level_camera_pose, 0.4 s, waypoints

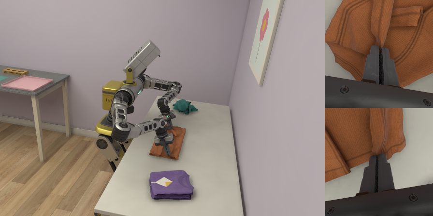R 113 917 1348, 36 93 -7, 91 -37 -18, 2. L 139 913 1667, 37 93 -1, -89 35 -28, 3. Base. Camera 1735, 3 41 91, 100 -8 0
R528729587536593493591463482002 L535728667537593499411535472003 B500500500

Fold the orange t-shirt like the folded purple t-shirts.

R523730588532595494593468482000 L533729667537593499411535472002
